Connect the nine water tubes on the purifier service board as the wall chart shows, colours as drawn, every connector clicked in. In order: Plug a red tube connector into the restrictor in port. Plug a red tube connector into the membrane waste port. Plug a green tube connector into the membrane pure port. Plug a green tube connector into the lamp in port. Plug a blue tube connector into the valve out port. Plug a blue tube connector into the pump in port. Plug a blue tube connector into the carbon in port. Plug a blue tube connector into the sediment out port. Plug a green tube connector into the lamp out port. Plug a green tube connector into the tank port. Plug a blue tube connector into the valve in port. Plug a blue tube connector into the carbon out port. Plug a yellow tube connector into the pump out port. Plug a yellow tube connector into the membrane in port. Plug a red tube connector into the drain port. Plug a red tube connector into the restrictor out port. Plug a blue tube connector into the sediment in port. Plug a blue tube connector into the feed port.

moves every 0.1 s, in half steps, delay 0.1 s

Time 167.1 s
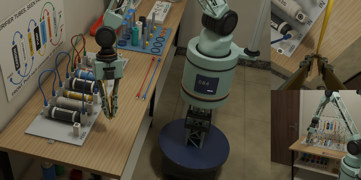C537 R484747534507596472597500526013e533569597

R500500500
hold
R500500502
R504498512502498502500
R508492528506494504500
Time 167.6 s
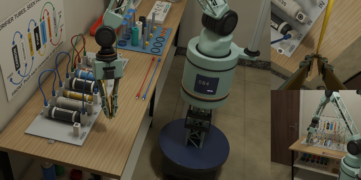C537 R485747534508596472597500526013e533569598

R515486550514490510500
R521484570520486512500
R525482582526484514500
R525482588528482514500
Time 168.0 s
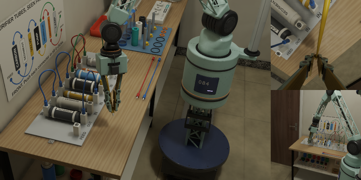C537 R487745542504597477595503531013e538564601

R523482588530482514500
R519482590530482514500
R515482590530482514500
R511484590530482516500
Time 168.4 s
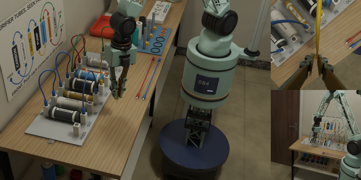C537 R492740563494600496588507546013e547556605

R505486590530482516500
R499488590530482516500
R491488590530482516500
R487490588530482516500
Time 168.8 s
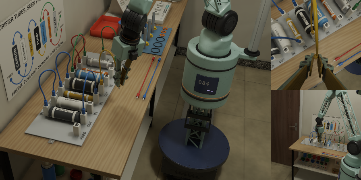C537 R493737583483598512580507560013e554552609

R477494586530484518500
R469498584528484518500
R461504579526484516500
R455512571524486516500
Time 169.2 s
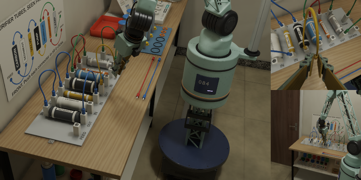C537 R489736602470592526571503571013e554551610

R455522557518490512500
R461526541512494510500
R476522524508496506500
R488516510
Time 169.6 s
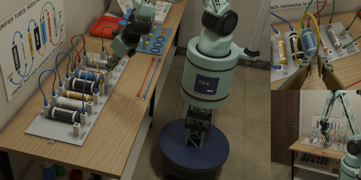C537 R480740615462586533565499576013e545556609

hold
hold
R500500500
R498500500
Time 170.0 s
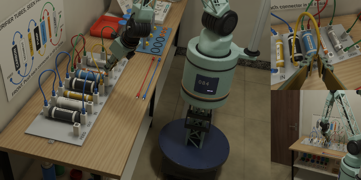C537 R478742616460585535564498577013e543558608

hold
hold
hold
R500506500498500500500
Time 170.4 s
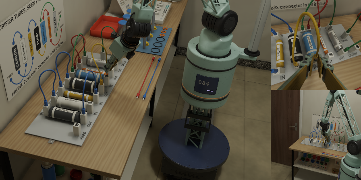C537 R478742616460585535564499577013e542558608

R500514498
R500516498498500502500
R500514500
R500514502
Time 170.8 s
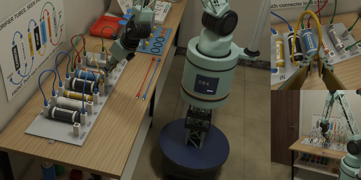C537 R478745616459585534564500577013e541560607

R498518500
R498518500
R500518500
R500520500
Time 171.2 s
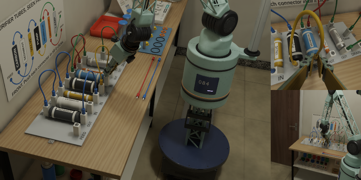C537 R478748616459585534564500577013e538562605

R498522500
R498518500
R500514500
R500506500
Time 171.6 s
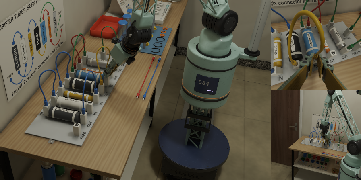C537 R478749616458584534564500577013e537564603

R500498500
R500496500
hold
hold
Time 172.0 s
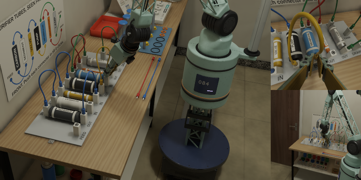C537 R478749616459585533564500577013e537563605

R500496500502502498514
R500496500500502500510
R500496500500500502500
hold
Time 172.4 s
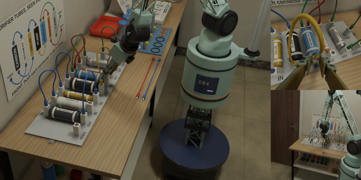C537 R478749616460585534564500577028e537563605

R502498496
R508492492
R518486486502498498500
R530480482506494496500
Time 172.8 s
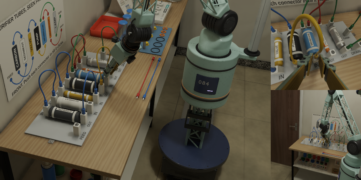C537 R479748616459585534564500577024e539562604

R538482483516484490500
R542492491528474484500
R542504499536468475500
R542510505540466469500
